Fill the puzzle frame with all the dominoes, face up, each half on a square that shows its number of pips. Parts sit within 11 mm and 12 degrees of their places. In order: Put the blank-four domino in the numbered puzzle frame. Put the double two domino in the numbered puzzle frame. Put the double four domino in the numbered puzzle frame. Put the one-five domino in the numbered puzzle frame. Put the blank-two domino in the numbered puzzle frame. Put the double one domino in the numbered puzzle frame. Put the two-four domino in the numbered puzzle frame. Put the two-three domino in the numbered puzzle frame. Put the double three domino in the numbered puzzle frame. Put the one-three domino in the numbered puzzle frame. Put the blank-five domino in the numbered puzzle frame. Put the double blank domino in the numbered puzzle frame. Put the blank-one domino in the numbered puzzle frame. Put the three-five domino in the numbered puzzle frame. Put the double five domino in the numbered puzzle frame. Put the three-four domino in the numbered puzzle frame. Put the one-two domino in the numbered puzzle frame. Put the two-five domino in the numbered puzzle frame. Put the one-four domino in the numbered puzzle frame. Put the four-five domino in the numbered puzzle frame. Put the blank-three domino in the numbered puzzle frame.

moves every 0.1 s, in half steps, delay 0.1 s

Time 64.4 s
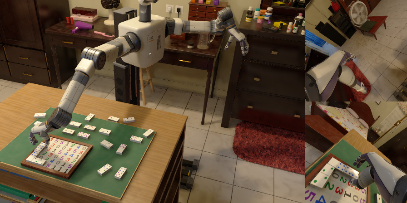C534 R372734511486599503407486533044t515517624i524576625m507576625r490540561l478540556e431651568 L625677658500600500420500560096t515512623i521394624m504394625r487393622l472396602e612672744

R601484515498512492500r500500504l500500502
R618490518497514490500r500500502
R622494518497514490500r500500502
R620496517498514492500r500500501l501500501e550464502
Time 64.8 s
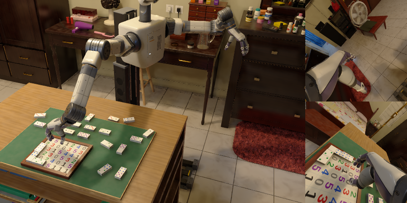C534 R392731514492600502409491541043t515518624i523575625m507576625r490541565l478540558e437640569 L626678658500600500420500560096t515512623i521394624m504394625r487393622l472396602e612672744

R622498518498514492500e555470499
R622502518499514494500e537478502
R625504519499514494500l500499501e525486501
R622506516500514496500
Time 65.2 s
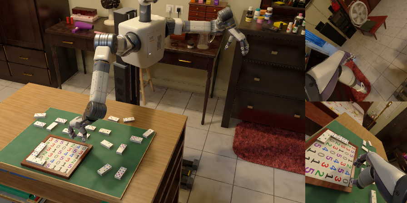C534 R418731517496600501413496550043t515518624i523575625m507576625r490540566l479540559e447633569 L626678658500600500420500560096t515512623i521394624m504394625r487393622l472396602e612672744

R620510517500514496500e527502496
R601526515501510497500e523518489
R580542512501508497500
R551540508501506497500
